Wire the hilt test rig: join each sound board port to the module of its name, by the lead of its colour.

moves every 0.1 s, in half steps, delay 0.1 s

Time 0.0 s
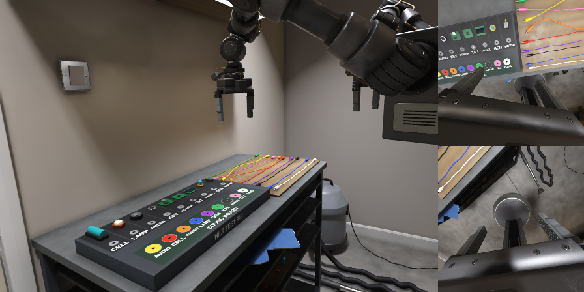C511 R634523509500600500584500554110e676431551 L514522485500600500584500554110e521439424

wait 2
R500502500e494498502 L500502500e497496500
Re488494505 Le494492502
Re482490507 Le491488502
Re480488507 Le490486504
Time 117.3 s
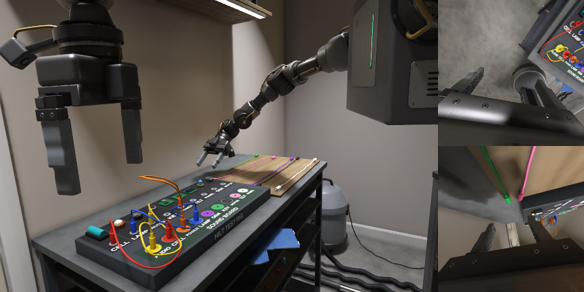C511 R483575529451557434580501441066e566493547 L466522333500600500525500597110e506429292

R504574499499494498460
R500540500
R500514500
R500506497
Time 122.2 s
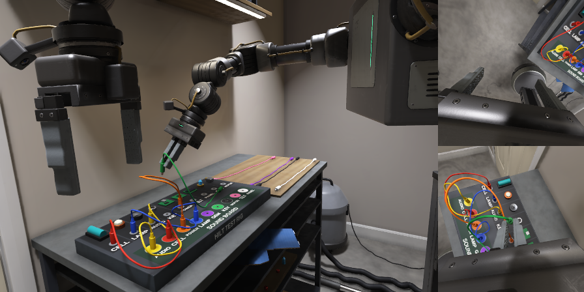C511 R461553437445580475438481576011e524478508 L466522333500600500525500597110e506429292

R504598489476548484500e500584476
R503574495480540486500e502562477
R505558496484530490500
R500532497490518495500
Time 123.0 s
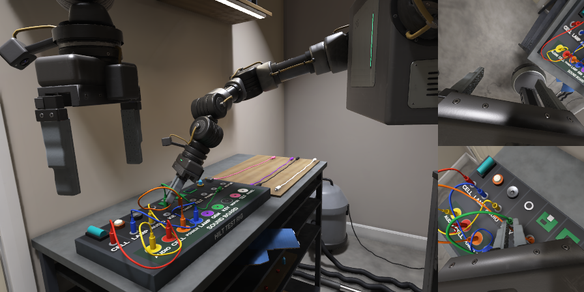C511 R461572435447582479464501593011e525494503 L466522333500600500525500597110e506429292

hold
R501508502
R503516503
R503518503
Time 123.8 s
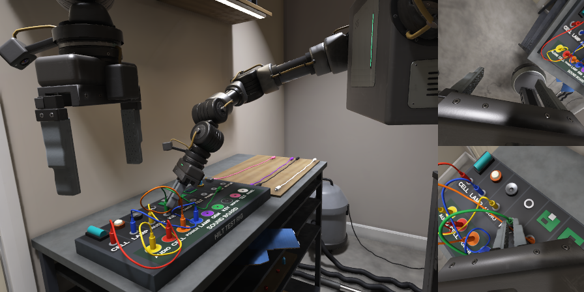C511 R461575435446582479464500593011e526496503 L466522333500600500525500597110e506429292

R501524502
R501530502
R504536502
R504542502
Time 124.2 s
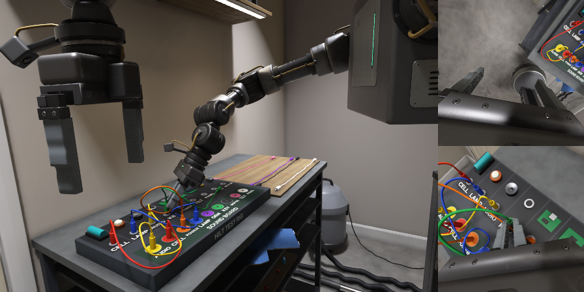C511 R461576435444580478464500593011e527498503 L467522333500600500525500597110e506429292

R504548502e500516487
R504548502
hold
hold
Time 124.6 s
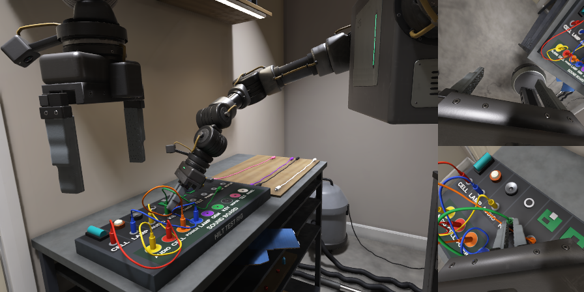C511 R461577435443579478464500593011e527498503 L467522333500600500525500597110e506429292

hold
hold
R501522502
R500506500
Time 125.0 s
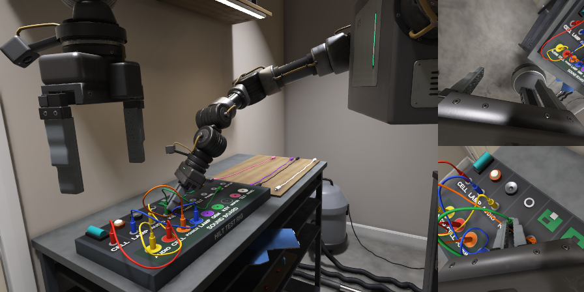C511 R461577435444580478464500593011e527498503 L467522333500600500525500597110e506429292

R500498500
R500492500
hold
hold
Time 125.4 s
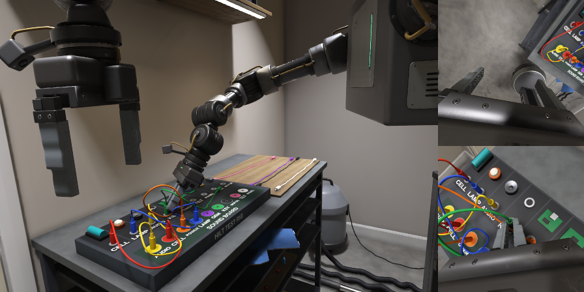C511 R461577435447582479463501593011e526497502 L466523333500600500525500597110e506429292

hold
hold
R501492502501500502511
hold
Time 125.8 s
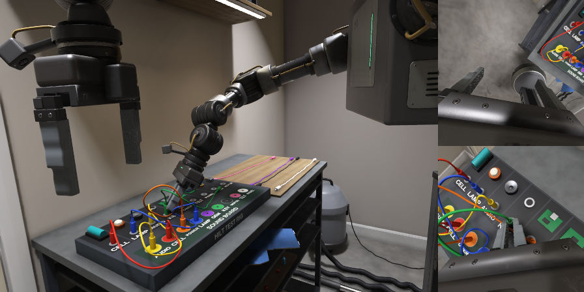C511 R461577435447582479463500593011e526497502 L466523333500600500525500597110e506429292

hold
hold
R504500502
R505494503
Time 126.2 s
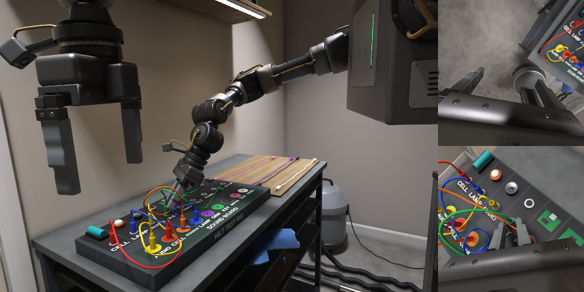C511 R461576435447582479464500593022e526496502 L466522333500600500525500597110e506429292

R514484507
R523470512
R532462515e505472527
R538456517502494490500
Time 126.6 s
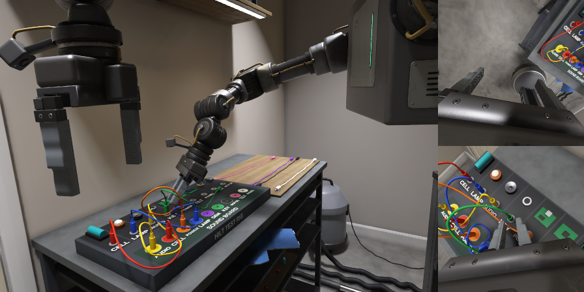C511 R465571437447582479464500593022e527493506 L466522333500600500525500597110e506429292

R545454522507486481500
R549456523514478470500
R553460528520472465500
R554464532523470462500
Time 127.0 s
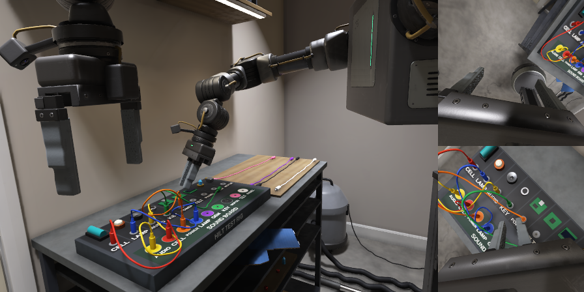C511 R475562442464591480451500587022e525482509 L466522333500600500525500597110e506429292

R556470534524470461500
R557476535525470462500
R558484537528470465540e480438456 Le502500499
R560490538531470465540e479428442
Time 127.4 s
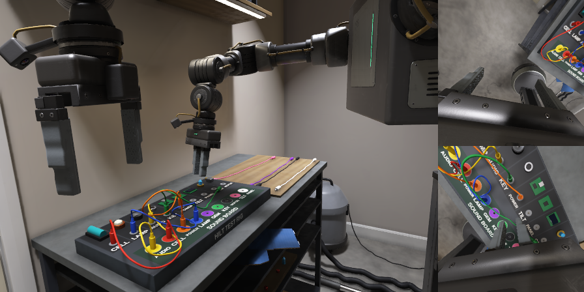C511 R486557449491599492435500576023e522470504 L466522333500600500525500597110e506429292

R558494540532470467540e479428433
R558498540533470468532e481436426
R558502540535470470500e483444419
R555506539537470473500e483470417
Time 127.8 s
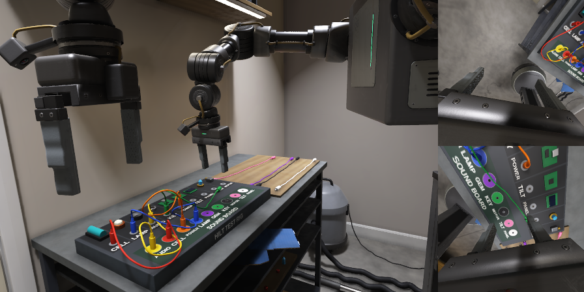C511 R498557457511598515420500561070e519457490 L466522333500600500525500597110e506429292

R554508538539470474500e485482412
R554514535538470477500e487496408
R551518535540470479500e488510404
R545528530540470482500
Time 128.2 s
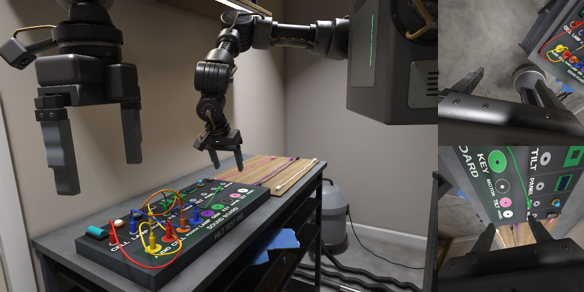C511 R508559464520588543410500543070e516456472 L466522333500600500525500597110e506429292

R535532522539472484500
R522530513535476488500
R511526506529480491500
R504514502517488496500
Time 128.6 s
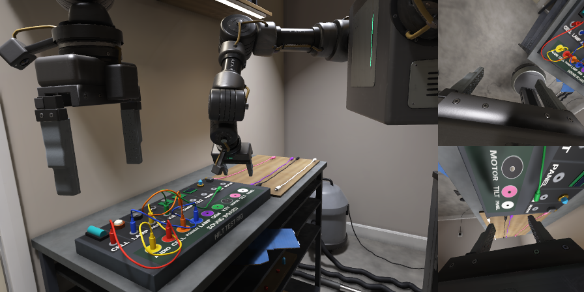C511 R513565468518573566404500526070e515466455 L466523333500600500525500597110e506429292

hold
hold
hold
R500502500
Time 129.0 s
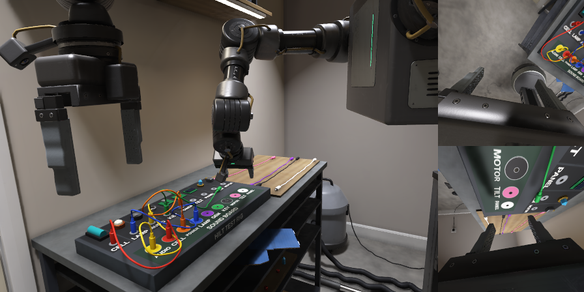C511 R513566468517571569403500524070e515468452 L466522333500600500525500597110e506429292

R481502509496502501500
R449502523491502502500
R424508537487504503500
R416518541485504505500
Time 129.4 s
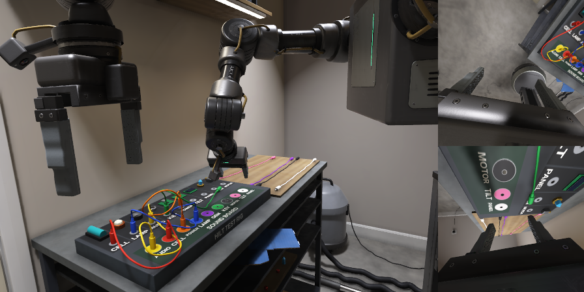C511 R505566471518574565403500526070e515468457 L466522333500600500525500597110e506429292

R435520532487504503500
R466512516
hold
hold
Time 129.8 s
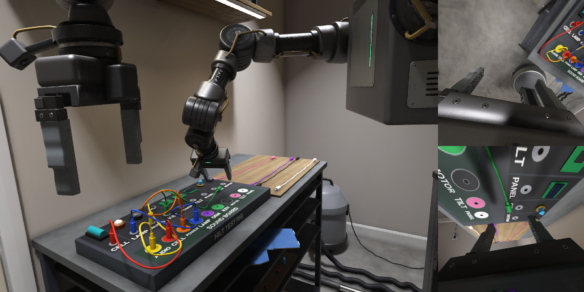C511 R496569475518578560404501528070e515470460 L466523333500600500525500597110e506429292

hold
R497532500500504500460
R496560498500508500460
R499558498500508500460
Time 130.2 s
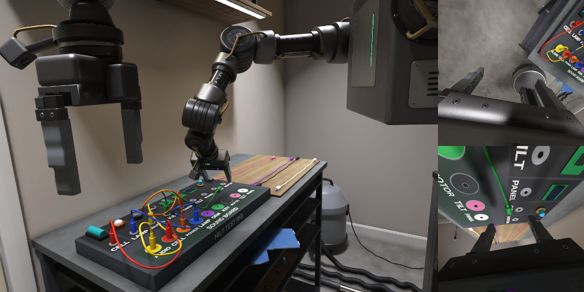C511 R496575475519578560405501530059e515476458 L466522333500600500525500597110e506429292

R499532498501504502466
R500514500
R502508499
R500504500
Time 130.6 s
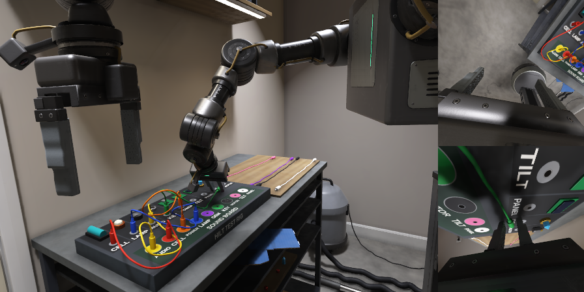C511 R496579475520578560405500532025e515480457 L466522333500600500525500597110e506429292

hold
hold
R500502500500500500475
hold
hold
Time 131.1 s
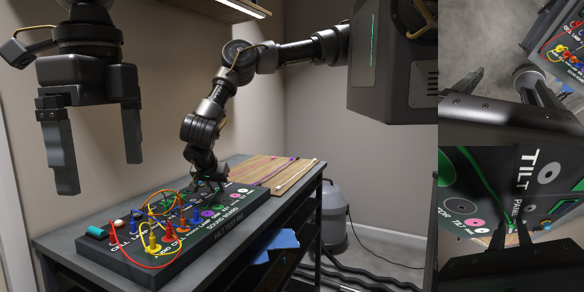C511 R496580475520577560405500532012e515481457 L466522333500600500525500597110e506429292

hold
hold
hold
R501492502
R501484502497500500500
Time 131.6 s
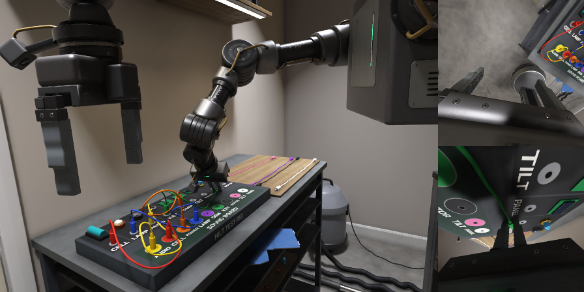C511 R496579475520577560405500532011e515480457 L466523333500600500525500597110e506429292

R500470500488504505500
R500464497478508508500
R500454494466514513500
R502454487458518515500
